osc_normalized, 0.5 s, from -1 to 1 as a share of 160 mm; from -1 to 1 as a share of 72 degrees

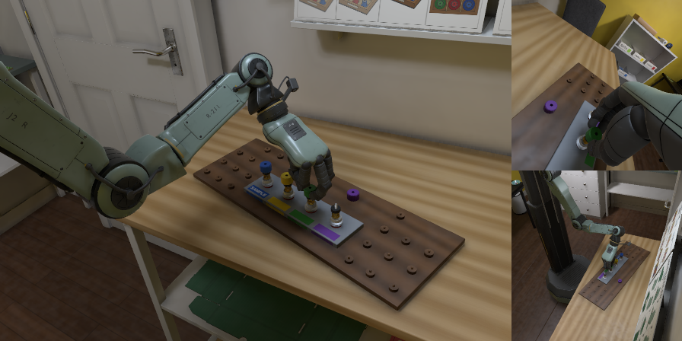R 630 -38 890, 1 0 -100, 8 -100 0, 18, tips 14 36 148, 31 72 149, 8 75 150, -13 51 67. Base. Camera 142 -632 1473, 43 70 -57, 80 -58 -12

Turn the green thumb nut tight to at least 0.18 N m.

[0.002, -0.001, 0.003, 0.000, 0.000, 0.000, 0.49, -0.010, -0.078, 0.005, 0.002, 0.065, 0.008, 0.000, 0.057, 0.008, 0.000, -0.006, 0.013, 0.000, 0.000, 0.000]
